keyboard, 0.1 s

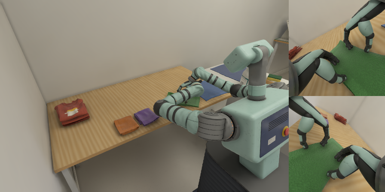R 274 716 1094, -7 96 -26, -100 -5 8, 41, tips 13 12 105, 18 66 105, 3 66 105. L 248 717 1008, 10 96 25, 84 5 -53, 42, tips 13 -12 104, 18 -66 105, 4 -67 105. Base. Camera 1523, -2 55 84, 100 4 0

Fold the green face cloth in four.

R> f1 s1 L> f1
